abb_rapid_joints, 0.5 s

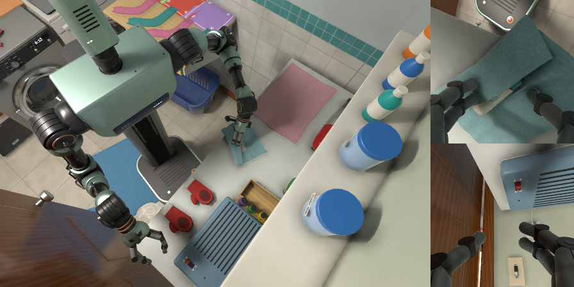R joints -4 12 137 7 -83 -81, 510 -260 1094, 77 0 -64, 0 100 0, 45, tips 0 -32 145, 12 31 146, -12 30 146. L joints -30 50 122 50 -72 -37, 313 330 888, 11 -19 -97, -49 84 -22, 65, tips 0 42 146, 12 -41 147, -12 -41 147. Torso joints 821. Base. Camera 611 -73 2033, -28 24 -93, 64 77 0
T_ROB_R: MoveAbsJ [-3.7,11.7,136.8,7.0,-82.7,-81.4], vmax, fine, tool0;
T_ROB_R: g_MoveTo 45.3;
T_ROB_R: Set_thumb [0.0,-32.0,145.2];
T_ROB_R: Set_index [11.5,30.6,146.5];
T_ROB_R: Set_middle [-11.5,30.1,146.4];
T_ROB_L: MoveAbsJ [-29.7,50.4,122.1,50.3,-72.5,-37.3], vmax, fine, tool0;
T_ROB_L: g_MoveTo 65.4;
T_ROB_L: Set_thumb [0.0,41.9,145.8];
T_ROB_L: Set_index [11.5,-40.7,146.6];
T_ROB_L: Set_middle [-11.5,-40.5,146.9];
Set_torso [820.9];
Set_base [0.0,0.0,0.0];

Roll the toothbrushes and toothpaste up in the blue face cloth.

T_ROB_R: MoveAbsJ [-3.6,11.5,136.8,6.9,-82.7,-81.6], vmax, fine, tool0;
T_ROB_R: g_MoveTo 45.4;
T_ROB_R: Set_thumb [0.0,-32.1,145.2];
T_ROB_R: Set_index [11.5,31.0,146.8];
T_ROB_R: Set_middle [-11.5,31.1,146.1];
T_ROB_L: MoveAbsJ [-29.2,50.5,121.4,52.7,-73.9,-47.3], vmax, fine, tool0;
T_ROB_L: g_MoveTo 65.7;
T_ROB_L: Set_thumb [0.0,42.4,145.9];
T_ROB_L: Set_index [11.5,-40.7,146.8];
T_ROB_L: Set_middle [-11.5,-40.2,146.9];
Set_base [0.1,0.0,0.0];
